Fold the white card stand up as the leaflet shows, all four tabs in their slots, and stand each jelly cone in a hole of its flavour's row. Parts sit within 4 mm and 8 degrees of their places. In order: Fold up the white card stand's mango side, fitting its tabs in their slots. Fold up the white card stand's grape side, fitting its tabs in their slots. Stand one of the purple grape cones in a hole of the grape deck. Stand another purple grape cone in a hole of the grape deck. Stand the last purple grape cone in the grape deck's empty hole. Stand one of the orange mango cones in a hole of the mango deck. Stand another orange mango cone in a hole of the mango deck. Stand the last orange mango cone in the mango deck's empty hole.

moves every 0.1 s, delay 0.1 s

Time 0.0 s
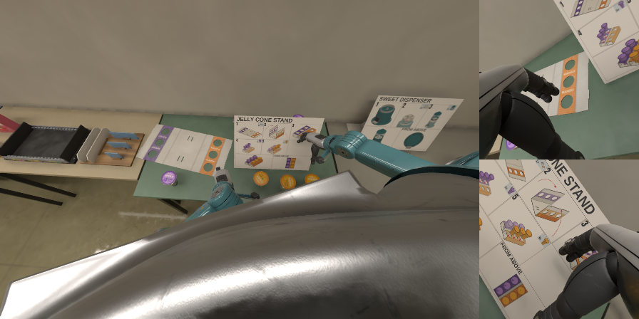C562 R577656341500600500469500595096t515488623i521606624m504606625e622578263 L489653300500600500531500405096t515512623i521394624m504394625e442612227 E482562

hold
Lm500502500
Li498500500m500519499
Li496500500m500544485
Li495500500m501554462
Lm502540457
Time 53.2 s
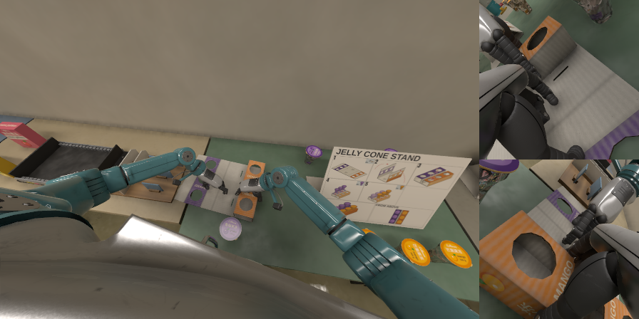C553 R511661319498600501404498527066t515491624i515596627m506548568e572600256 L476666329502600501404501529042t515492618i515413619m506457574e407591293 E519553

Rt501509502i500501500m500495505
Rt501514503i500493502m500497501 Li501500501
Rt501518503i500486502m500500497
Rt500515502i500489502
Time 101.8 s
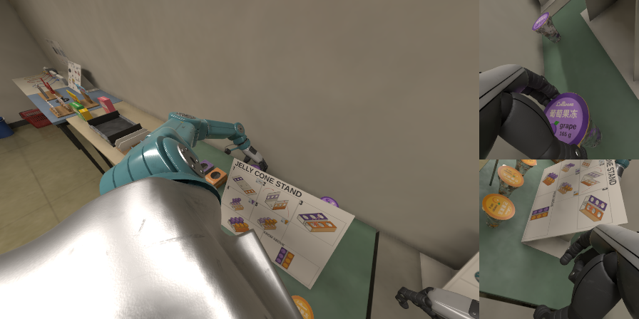C543 R594614253508599489446514583042t515508618i515586618m506544574e593584173 L520645390500600500407500537065t515492624i521411625m504412625e459565354 E564542

L498454500
L493453502500498500500
L481460505500494500500
L466473509500488500500
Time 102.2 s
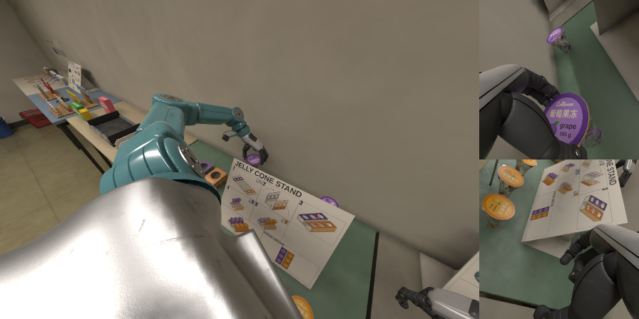C543 R594614253508599489446514583042t515508618i515586618m506544574e593584173 L516627391500600500406500533065t515492624i521411625m504412625e451550355 E564542

L455486512500485500500
L450495513500483500500e484467493
L450499514500483500500e484478491
L452500513500484500500e481490490
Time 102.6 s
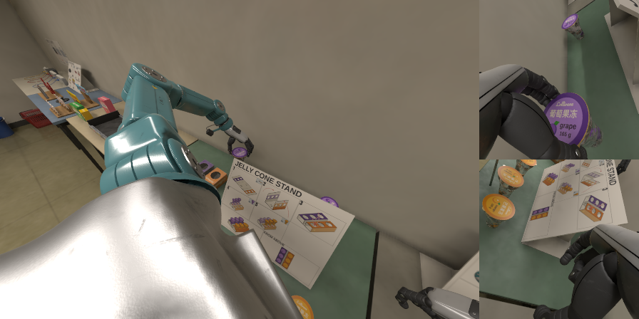C543 R594614253508599489446514583042t515508618i515586618m506544574e593584173 L497624396500600500401500510065t515492624i521411625m504412625e443536352 E564542

L453500513500485500500e478497487
L452501513500484500500e476503486
L448502513500483501500e476507486
L448501513500483500500e479505486
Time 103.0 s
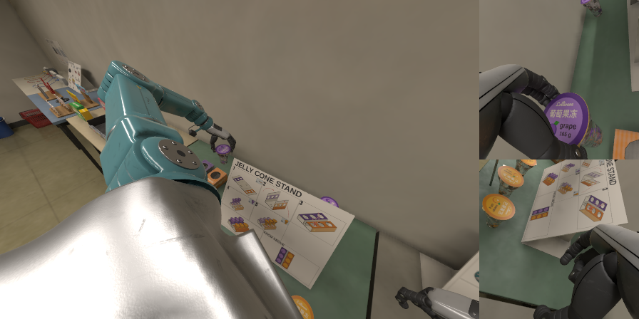C543 R594614253508599489446514583042t515508618i515586618m506544574e593584173 L479624401500600501400500490065t515492624i521411625m504413625e436536348 E564542

L449501512500483500500e481507487
L453501512500484500500e485507489
L460501510500486501500e487510491
L470500508500490501500e491508493
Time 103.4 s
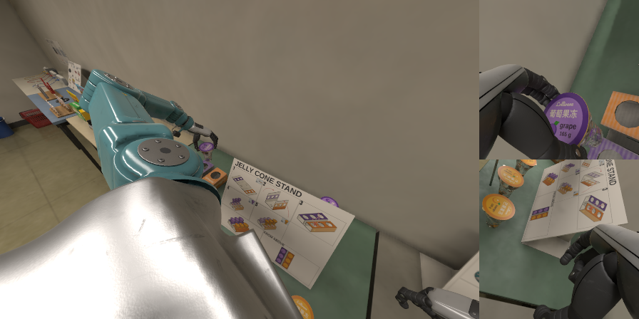C543 R594614253508599489446514583042t515508618i515586618m506544574e593584173 L459624406500600500406500467065t515492624i521411625m504413625e428538342 E564542

L480499506500493500500e494506495
L490499503
hold
hold
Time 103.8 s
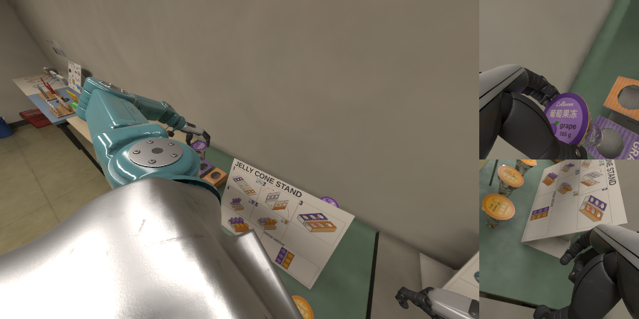C543 R594615253508599489446514583042t515508618i515586618m506544574e593584173 L452625408500600500409500459065t515492624i521411625m504413625e426542340 E564542

hold
L501510499
L501521499e502516502
Re500501499 L502532499e505525503
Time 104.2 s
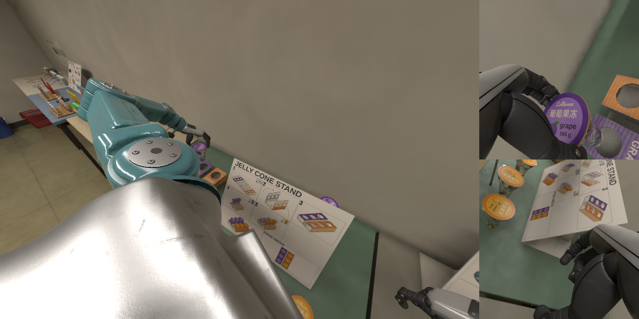C543 R594615253508599489446514583042t515508618i515586618m506544574e593584173 L452629408500600500409500459065t515492624i521411625m504413625e426544341 E564542

L502535499e507527503
L501528499e507522504
L500516500e502519499
L500509501e496527491
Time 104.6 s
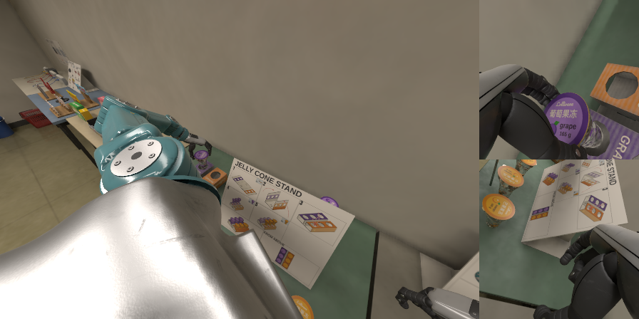C543 R594614253508599489446514583042t515508618i515586618m506544574e593584173 L452640408500600500409500459065t515492624i521411625m504413625e428554341 E564542

L500511500e495535485
L500514500e501530491
L501514500e505523496
L500514500e507522497
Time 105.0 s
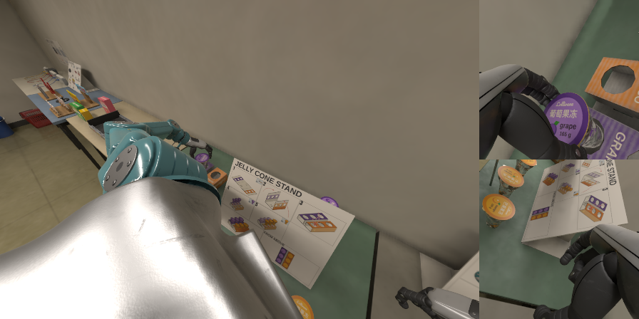C543 R594614253508599489446514583042t515508618i515586618m506544574e593584173 L452646408500600500409500459065t515492624i521411625m504413625e428566337 E564542

L500514500i499506500m501504499e508522497
L500513500e509520498
L500510500t500494500i499503500m500502500e508515499
L501505500t500501500i501500500m499500500e504508499
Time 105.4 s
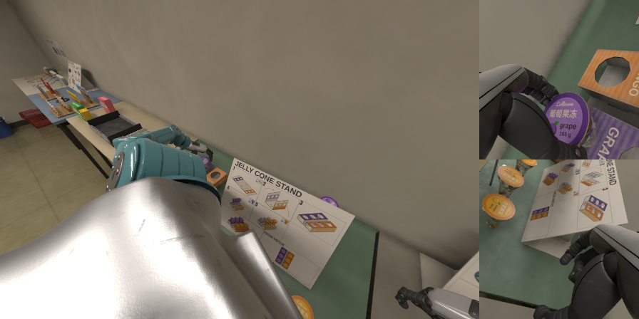C543 R594614253508599489446514583042t515508618i515586618m506544574e593584173 L452651408500600500409500459065t515492624i521411625m504412625e431573336 E564542

Li501499500m500499500e501504499
Lt500502500i500498500m500498500
Lt500502500i500497500m500497500
Lt500503500i500497500m500497500
